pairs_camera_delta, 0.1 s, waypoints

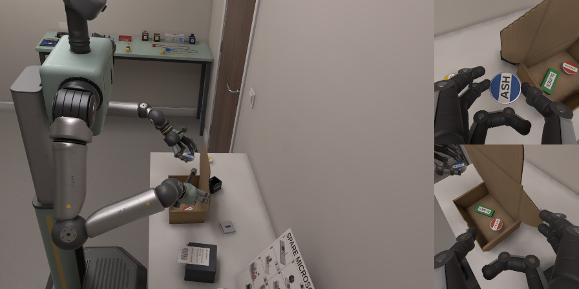R -97 196 1361, 23 20 95, 88 37 -29, 96, tips 0 -56 145, 23 58 146, 0 58 147, -23 -22 97. L -139 53 1671, 60 76 22, -38 53 -76, 45, tips 0 31 145, 23 -42 147, 0 -32 149, -23 22 97. Base. Camera 1158, 12 -81 -58

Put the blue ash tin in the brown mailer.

R: position x=+66 y=+36 z=-32 rotation rx=+8.2 ry=-7.0 rz=-9.5 grip=-1 thumb thumb_x=+0 thumb_y=-1 thumb_z=+0 index index_x=+0 index_y=+0 index_z=+0 middle middle_x=+0 middle_y=+0 middle_z=+0 ring ring_x=+0 ring_y=+0 ring_z=+0 | L: position x=-19 y=+65 z=-77 rotation rx=-0.2 ry=+0.3 rz=+0.3 grip=-15 thumb thumb_x=+0 thumb_y=-9 thumb_z=-2 index index_x=+0 index_y=+0 index_z=+0 middle middle_x=+0 middle_y=+12 middle_z=-2 ring ring_x=+0 ring_y=+0 ring_z=+0 | base forward=+0 left=+1 turn_left=+0.0
